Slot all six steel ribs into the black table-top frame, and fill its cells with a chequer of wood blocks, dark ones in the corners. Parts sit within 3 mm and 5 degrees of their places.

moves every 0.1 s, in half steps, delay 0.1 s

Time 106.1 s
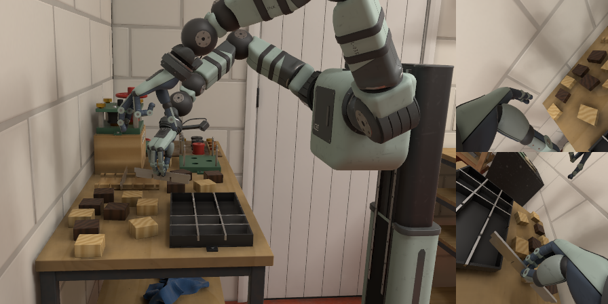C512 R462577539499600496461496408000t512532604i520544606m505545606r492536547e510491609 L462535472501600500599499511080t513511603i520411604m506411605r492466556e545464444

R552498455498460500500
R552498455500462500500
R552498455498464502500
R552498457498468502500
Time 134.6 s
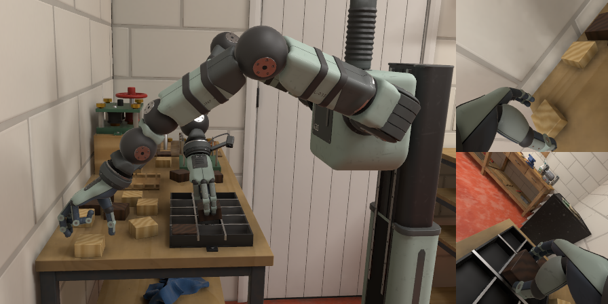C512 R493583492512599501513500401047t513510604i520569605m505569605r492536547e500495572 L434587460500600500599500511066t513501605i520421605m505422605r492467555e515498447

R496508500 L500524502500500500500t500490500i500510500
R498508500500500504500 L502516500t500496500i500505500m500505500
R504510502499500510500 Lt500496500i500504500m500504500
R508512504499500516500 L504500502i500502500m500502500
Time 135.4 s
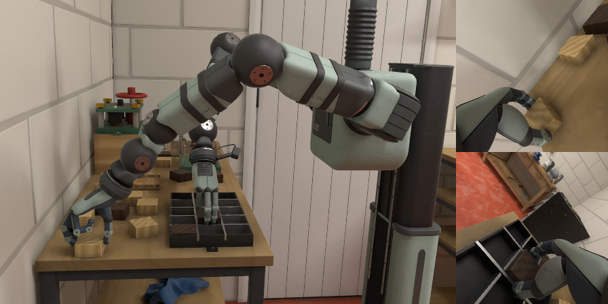C512 R493588492499600500513500401047t513509604i520569605m506569605r492536547e500495570 L434592460500600500599500511047t513491605i520431606m505431605r492467554e514500448

R502500502 Lr500500498
Lr500500498
Lr500500498
Rt500511499i500495500m499493499 L502498500
Rt500504500i500498500m500498500 L502484500t501485499r500500498
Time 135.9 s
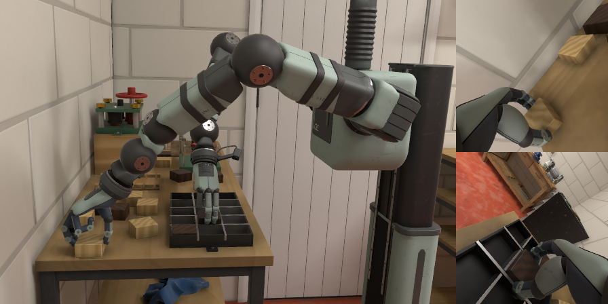C512 R493588492498600499513499401048t513509604i520570605m505569605r492536547e500495570 L434592460500600500599500511047t513491604i520432605m505431605r492466550e514501448

Rt500499500i500501500m500501500 L502466502
L504450502
R502496502i500501500m500501500 L508444504500502500500r500499499
R502482502t500499500i500501500m500501500 L518450507500508500500
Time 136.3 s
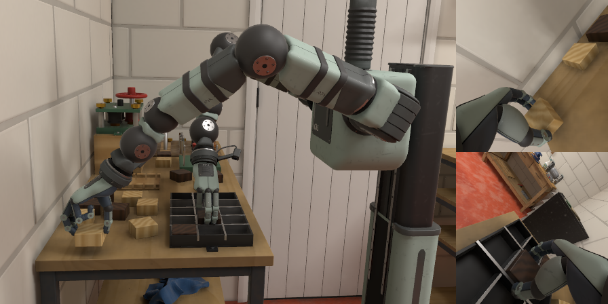C512 R493588492498600499513500401051t513507604i520571606m505571605r492536547e500495571 L434583461500600500599500511047t513492605i520432605m505432605r492466549e516495447

R500466506t500497500i500503500m500503500 L532462508502516498500
R492462534500502500500t500493500i500506500m500507500r500499502 L541476510502524498500r500499499e524480467
R481466567500504500500t500491500i500509500m500509500r500498505 L545486514502530500500
R473476590500508500500m500507500r500498505 L547492516502534498500
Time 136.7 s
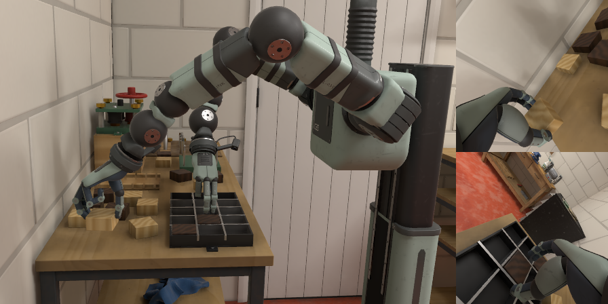C512 R491581499498600499512500401064t513501605i520577606m505577605r492535549e502490578 L442577463500600501600500494047t513492605i520432605m506431605r492465548e522489441

R469484600500514498500t500497500r500499505e512492585 L547496516502538498500
R467486602500518498500r500500504e519496587 L547496516502538498500
R469488602500520500500e524494583 L549498513502538498500
R471488602500526500500e530494581 L549498513502540498500
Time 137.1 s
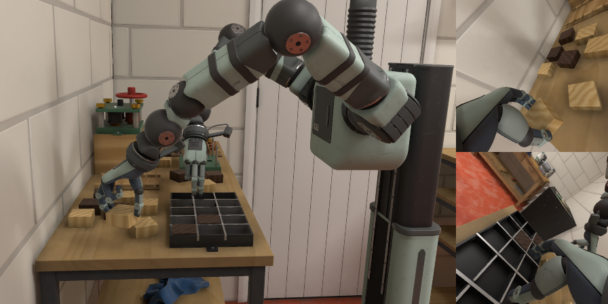C512 R483578520499600499499499400070t512498605i520581606m506581605r492534555e507487597 L452577466503600502594498466047t513492605i520432605m506431605r492465547e528486434

R469486600500530500500e534496576 L549498513504540498500
R469486600502534500500e538500572 L549500513504538498500
R469486598502536498500 L547498514502538498500
R469486600500538498500 L547498512502538498500
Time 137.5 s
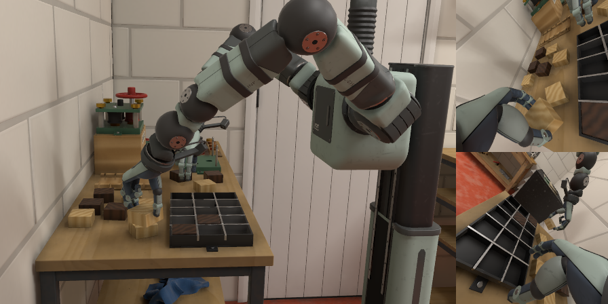C512 R476575542499600500474500403070t512498605i520581606m506581605r492534555e516487614 L463577469505600503580498440047t513492605i520432605m506431605r492465547e532486429

R469488600500538500500 L547498514502538498500
R469488600500538500500 L547500514502538498500
R469486598500534500500 L547500514502538496500
R469486598502530500500 L547498514504538496500
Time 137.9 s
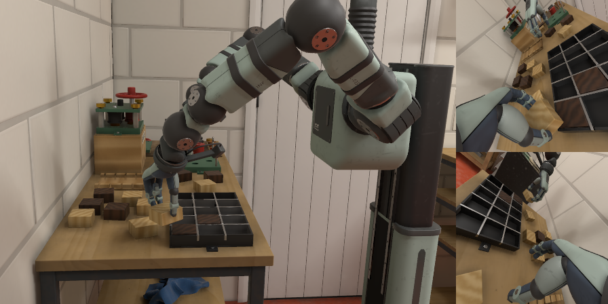C512 R469573564499600499449499414070t512498605i520581606m506581605r492534555e526488626 L473577472508600503559498419047t513492605i520432605m506431605r492465547e534485428

R469486598502526500500 L547498514504538498500
R469486598500522500500 L547500512502538498500
R471486596500518500500e523518525 L547500512502538498500
R474488583502514500500e515514517 L549500513502536498500
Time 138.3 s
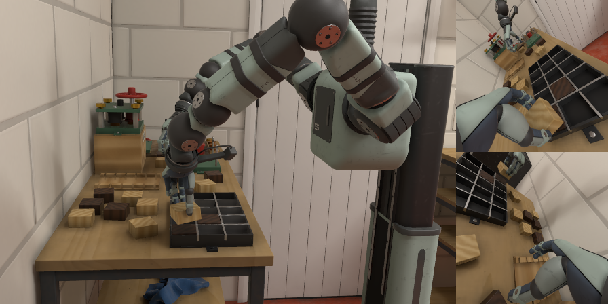C512 R461570585500600500435499424070t512498605i520581606m506581605r492534555e533491634 L482577475510599503534499406047t513492605i520432605m506431605r492465547e534484428

R479490567502510500500 L549502513502534498500
R485492549 L547506512502528498500
R492494530 L543514510502520498500
R497496514 L528520507
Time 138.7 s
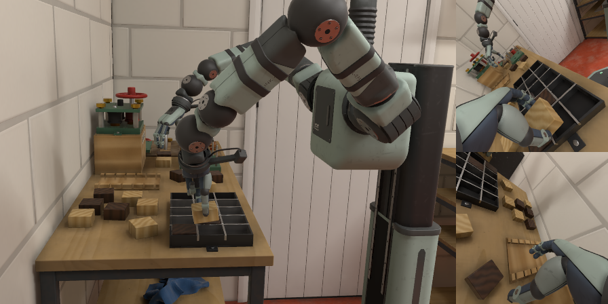C512 R457569597500600500431500427070t512498605i520581606m506581605r492534555e535492635 L492579478512599502513500401047t513492605i520432605m506431605r492465547e534483429

L516524503500504500500
L508516502
L504506500
hold
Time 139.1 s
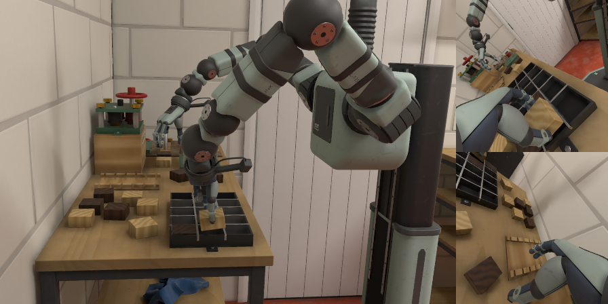C512 R457569597500600500432500427070t512498605i520581606m506581605r492534555e535492635 L494582478512599501511500401047t513492605i520432605m506431605r492465547e533484430

hold
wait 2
R504498498 L502498498e500506494
R504498496 L502500496
Lt502485498r500499499
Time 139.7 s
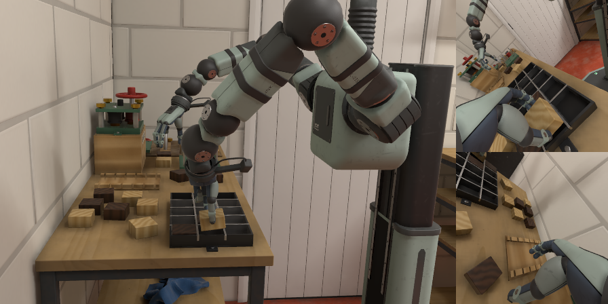C512 R457569597500600500432500427070t512498605i520581606m506581605r492534555e535492635 L494582478512599502511500401047t513492605i520432605m506431605r492465547e533485429

hold
hold
L500504500
L500508500
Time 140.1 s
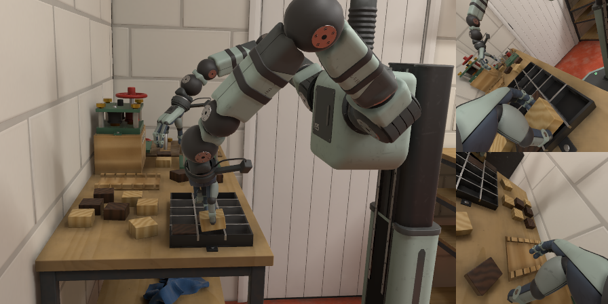C512 R457569597500600500431500427070t512498605i520581606m506581605r492534555e535492635 L494583478512599502511500401047t514491605i520432605m506432605r492464547e533485429

L496510500
L496510498500498502500
L500510498500498508500
L506510500499500514500
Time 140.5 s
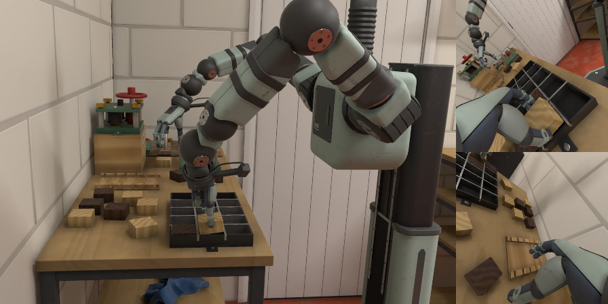C512 R457569597500600500431500427070t512498605i520581606m506581605r492534555e535492635 L493585478511599502512500401047t514491605i520432605m506432605r492464547e532487429

L510510499499500516500
L510512499499500514500
L506508500499500510500
hold
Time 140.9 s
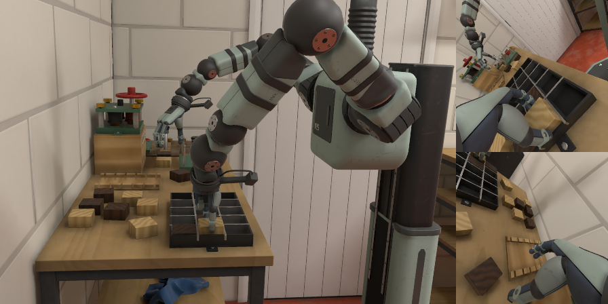C512 R457568597500600500432500427070t512498605i520581606m506581605r492534555e535492635 L494588478500600501512500401047t514491605i520432605m506432605r492464547e533486428

hold
R493500482 Lt500489499i499506500m500505499
R480504465500502500500 Lt500496500i500502500m500502500
R463508442500506500500 L502498498t500501500i500499500m500499500
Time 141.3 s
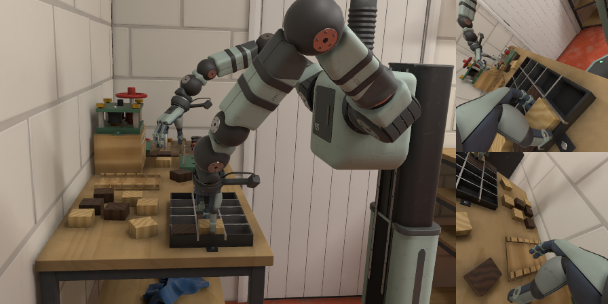C512 R456569595500600500431500427070t512498605i520581606m506581605r492534555e532492633 L494588478499600500512500401047t514492604i520432605m506432605r492464547e533486428

R452510424500510500500 L502496498
R445512413500516502500 L502482498i500499500m500499500
R443512407500522502500 L496470500t500501500i500499500m500499500
R445512407500528502500 L468468508502496500500t500503500i500497500m500497500
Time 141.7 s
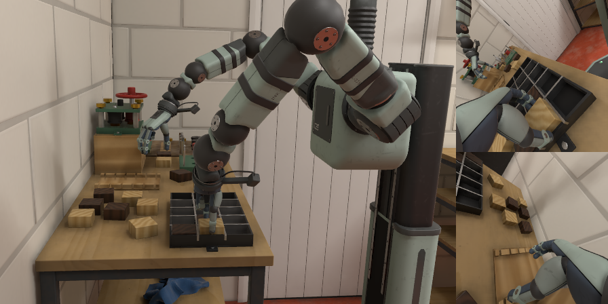C512 R445572578500600500425500434070t512498605i520581606m506581605r492534555e518491620 L494585478499600500512500401051t514493605i520430605m506430605r492464547e534484428

R443512407500534502500 L437474515500490500500t500506500i500493500m500493500r500501502
R441514409500536500500 L415486518500480500500t499508500i500491500m500491500r500501504
R441514409500538502500 L405496521500472500500i500493500m500493500r500501505
R443514407500536502500e448532395 L403500521500466500500r500501505
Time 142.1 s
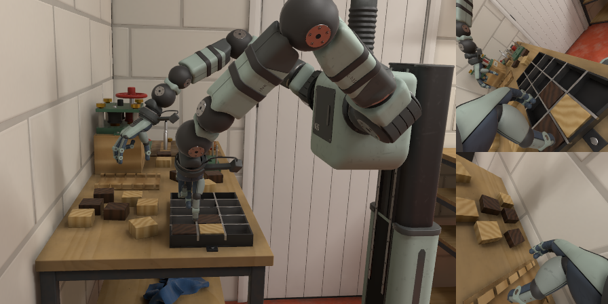C512 R432575558501600501411501455070t512498605i520581606m506581605r492534555e505493599 L479581481500600500523500403065t513500605i520422606m506422606r492465549e528487433

R447514413498530502500 L411500521500466500500r500501504
R463526434498522502500 L425504518500470500500r500501503
R476538457500516502500 L441512515500478502500
R489540481500510502500 L466518510500488502500r500500501
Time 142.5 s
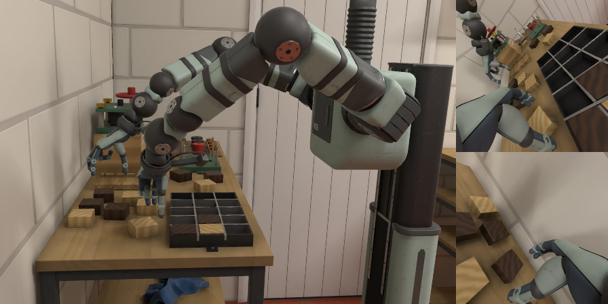C512 R422581541500600500403500474070t512498605i520581606m506581605r492534555e498501582 L460583485501600500545500410070t513502604i520420606m506420606r492466554e520492440

R498532496 L486522505500494502500r500500501
R504518502 L498514502
R504504502500500500500
L504498500500500500500
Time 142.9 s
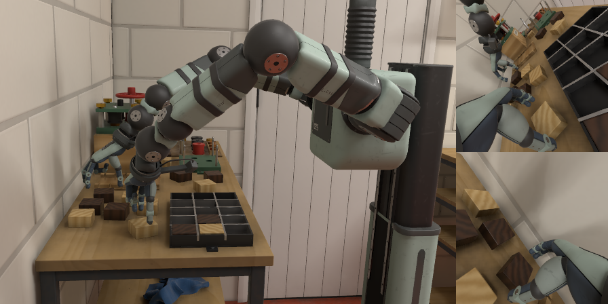C512 R421587539500600500403500477070t512498605i520581606m506581605r492534555e497504580 L456586486500600500548500412070t513502605i520420606m506420606r492466555e519495440

hold
hold
hold
R502498504 L502500502
hold
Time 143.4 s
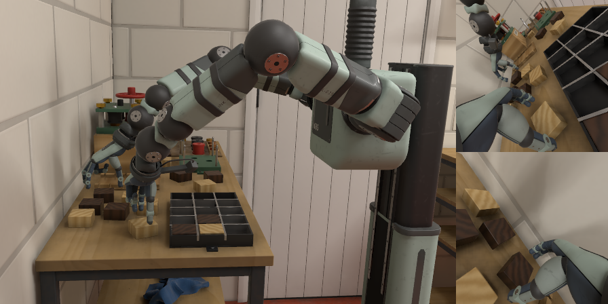C512 R421587539500600500403500477070t512498605i520581606m506581605r492534555e497504580 L456586486500600500548500412070t513502605i520420606m506420606r492466555e519495440

hold
hold
R502510500t500503500i500498500m500497500
R500520498t500507500i500494500m500493500
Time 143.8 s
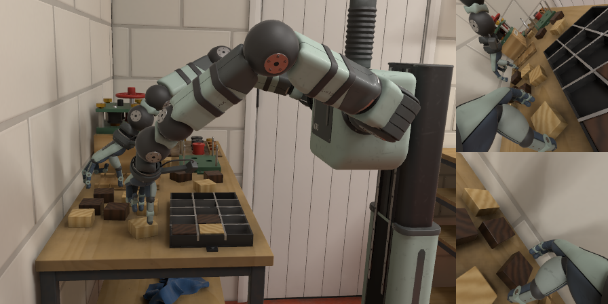C512 R420588539500600500403500477069t513499605i520580606m506580605r492534555e497505580 L456586486500600500548500412070t513502605i520420606m506420606r492466555e519495441

R500524498t500510500i500491500m500490500 L502498502
R502520500t500511500i500490500m500489500
R504512502t500504500i500496500m500495500
Rt500499500i500496500m500499500
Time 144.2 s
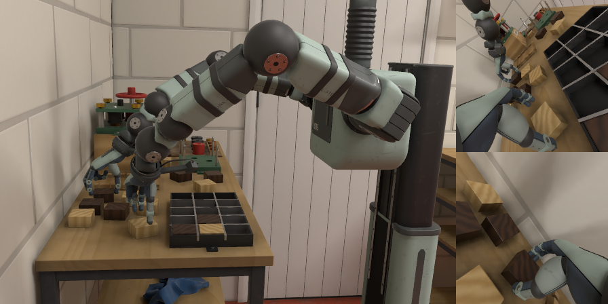C512 R420592539500600500403500477050t513508605i520570606m506570605r492534555e496508579 L456586486500600500548500412070t513502605i520420606m506420606r492466555e519495441

Rt500502500i499499500m500498500
Rt500509499i499497499m500495499r500500499
Rt501515499i499495500m500493499r500500497
R502496500t501515499i500494500
R502482500t501515498i500492499m500491498
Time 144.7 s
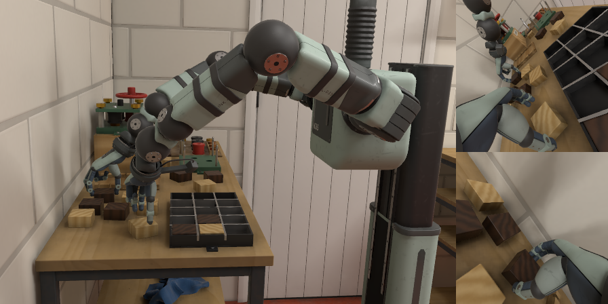C512 R420592539500600500403500477048t513509605i520570605m506569605r492534553e496508579 L456586486500600500548500412070t513502605i520420606m506420606r492466555e519495441

R504466500i500492499r500500498
R512444499r500500498
R526432499m499492499r500500498
R556446495498502500500
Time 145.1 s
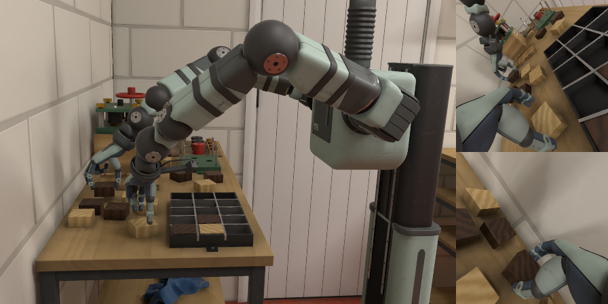C512 R422584539500600500403500477047t513509604i520569605m506569605r492534551e498500581 L456586486500600500548500412070t513502605i520420606m506420606r492466555e519495441

R586470492496504500500r500500498
R602488491494504498500e520468541
R604496491494504498500
R602500491492506498500r500501498
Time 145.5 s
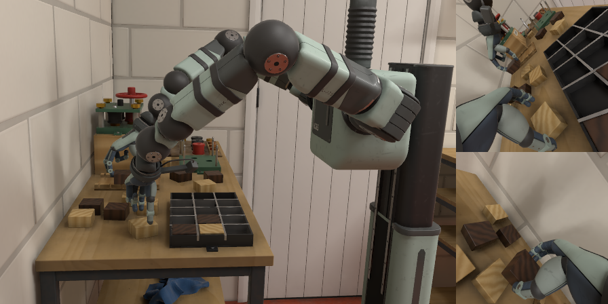C512 R440578537500600497402500480047t513509604i520569605m505569605r492534549e503491590 L456586486500600500548500412070t513502605i520420606m506420606r492466555e519495441

R602500491490508499500 L502498500
R602500491492508498500
R600500489494506498500
R586508490494504498500r500501500
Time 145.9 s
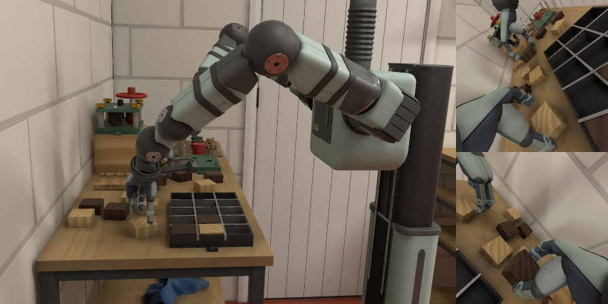C512 R462578535500600491401499486047t513509604i520569605m505569605r492535547e507486592 L456586486500600500548500412070t513502605i520420606m506420606r492466555e519495441

R566516493e496504494
R540522496498502498500
R520524499
R508516502
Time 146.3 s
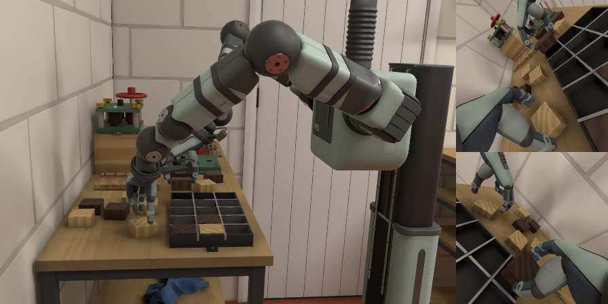C512 R474582534501599488401500488047t513509604i520569605m505569605r492536547e506487591 L456586486500600500548500412070t513502605i520420606m506420606r492466555e519495441

hold
hold
hold
R500496498502500498500t500516499 L502510498t500497500i499503500m500503500
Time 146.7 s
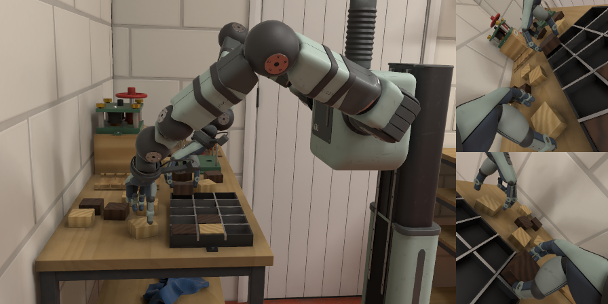C512 R474583534501599488401500488047t513509604i520569605m505569605r492536547e505487591 L456586486500600500548500412070t513502605i520420606m506420606r492466555e519495441

R496496496506502498500 L500522498t500493500i499506500m500507500
R498502498 L500526498t500490500i500509500m500510500
R500508500 L500522498t500489500i500510500m500510500
R502510504 L502512500t500497500i500501500m500501500
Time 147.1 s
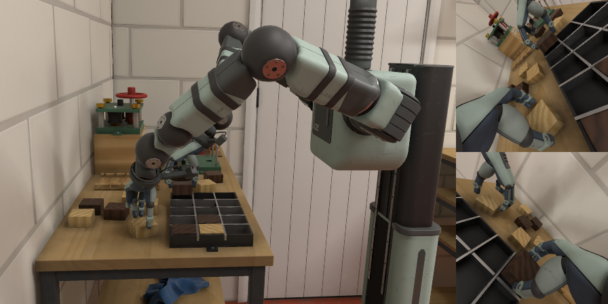C512 R473584533502600491401501489047t512509605i520569605m505569605r492536547e505487588 L456591486500600500548500412054t513494605i520428606m506428606r492466555e517499441

R502508508 Lt500494500i500502500m499502499r500500498
R504508504506500502500 Lt500488499i500504500m499505499
R504512498514500501500 Lt501487499i500506500m500506499r500500497
R502516494518500501500 L502500500t501486498i499508499m500509498
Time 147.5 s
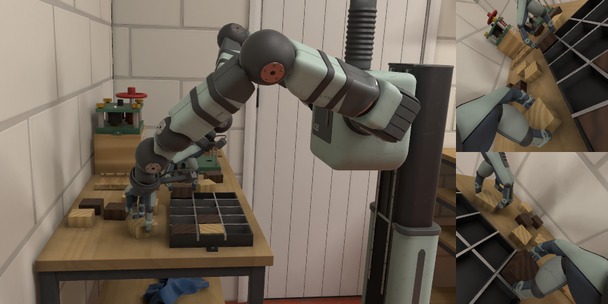C512 R474586534502600494401501489047t513509605i520569605m505569605r492536547e504488584 L456592486500600500548500412048t513490605i520429606m505430605r492466554e517499441

R502516494516500503500 Li499509499r500500498
R502510498 Lr500500498
Lt501486498m500508499r500500498
hold
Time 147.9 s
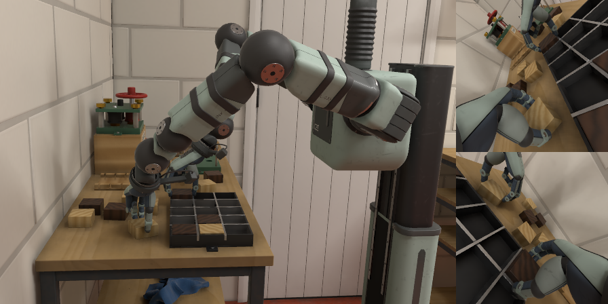C512 R473589533500600503401501489047t512509605i520569605m505569605r492536547e503489578 L456592486500600500548500412047t513491604i520431605m505431605r492466551e517499441

Lr500500498
Rt500512499i499495500m500494499 L502496500
Rt500504500i500498500m500498500 L502486500
Rt500499500i500501500m500501500 L502470502t500485499i500507500r500499499
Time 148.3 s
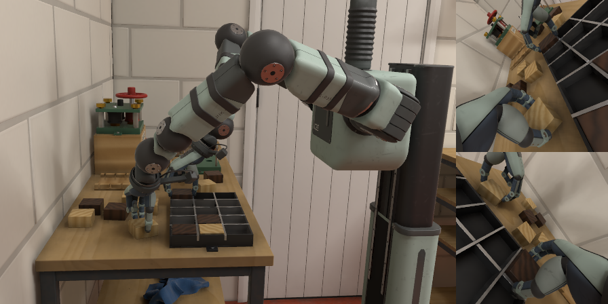C512 R473589533500600503401501489048t512509605i520569605m505569605r492536547e503489578 L456591486500600500548500412047t513491604i520431605m505431605r492466549e517498441

L508448502
R504496502i500501500m500501500 L518432503500502500500
R504482502t500499500i500501500m500502500 L549442509500506498500r500499499e531458482
R502468508500498500500t500497500i500503500m500503500 L579462516500510496500
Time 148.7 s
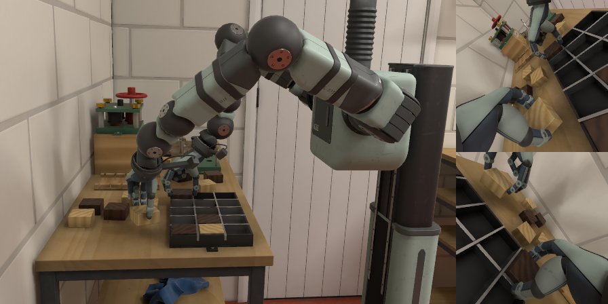C512 R474588533501600503401501489051t512507605i520570605m505570605r492536547e504488578 L459580486500600500547500412047t512491605i520431606m505431605r492465548e523489439

R498468536500496500500t500494500i500506500m500507500r500499502 L595482517502514496500
R496476570500492500500t500492500i500509500m500509500r500498505 L599494517502520494500
R493488592500486500500r500498505e525508627 L597498519502526492500
R491498603498478498500i500504500r500499505e538524646 L595498519503530490500
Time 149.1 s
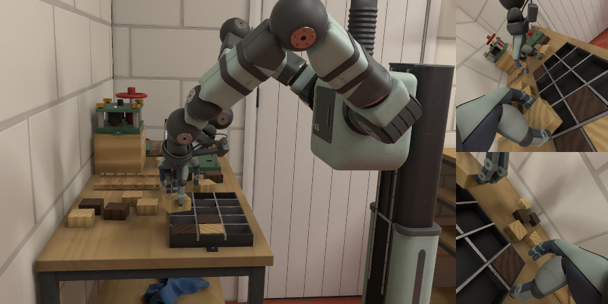C512 R473582543500600503401501484066t512500605i520578605m505578605r492534550e508485596 L479577489504600501536500407047t512491605i520431606m505431605r492464547e530483434

R490502607498470498500r500500504e556538657 L597500519503530490500
R491500603500466500500e572550648 L595500517502524492500
R493500602500462500500e583556630 L581506514502518494500
R493500602500462500500e586556606 L563514509502514496500
